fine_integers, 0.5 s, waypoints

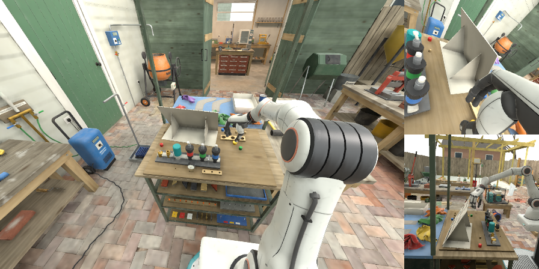R 692 47 156, 4 2 -100, 74 67 4, 44, tips 21 34 177, 34 99 178, 9 100 178, -14 57 94, -30 55 85. Base. Head 6 40. Camera 26 166 712, 76 9 -64, 11 -99 0
69222,4656,15621,12616,28442,482,4440,2125,3364,17673,3424,9900,17818,939,9967,17807,-1403,5741,9369,-3020,5529,8459,0,0,0,1125,6923

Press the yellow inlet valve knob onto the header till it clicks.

75178,1410,10872,4163,31095,503,4400,2141,3345,17673,3421,9905,17816,936,9972,17803,-1409,5766,9328,-3015,5573,8413,9,16,2,1119,6923
